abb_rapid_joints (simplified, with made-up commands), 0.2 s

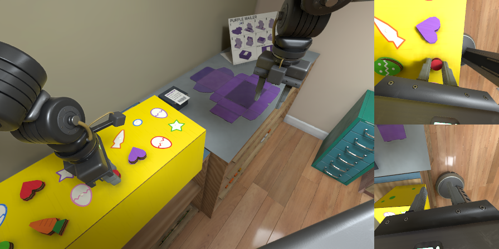R joints 142 48 -130 120 -75 28 28, 437 -365 349, 0 0 -100, -81 -59 0, 50. L joints 118 18 -107 132 -58 9 -52, 388 79 269, 4 -17 -98, -97 -22 0, 27. Torso joints 759. Base. Head -18 47. Camera 127 -25 674, 65 -21 -73, -31 -95 0
T_ROB_R: MoveAbsJ [141.6,47.8,-130.3,120.0,-75.1,28.4,28.0], v10, fine, tool0;
T_ROB_R: g_MoveTo 50.0;
T_ROB_L: MoveAbsJ [118.0,18.0,-106.7,132.2,-58.4,8.6,-52.2], v10, fine, tool0;
T_ROB_L: g_MoveTo 26.9;
Set_torso [758.7];
Set_base [0.0,0.0,0.0];
Set_head [-18.1,46.8];

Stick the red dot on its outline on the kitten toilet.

T_ROB_L: MoveAbsJ [117.7,18.0,-106.8,132.2,-58.4,8.3,-52.2], v20, fine, tool0;
T_ROB_L: g_MoveTo 42.0;
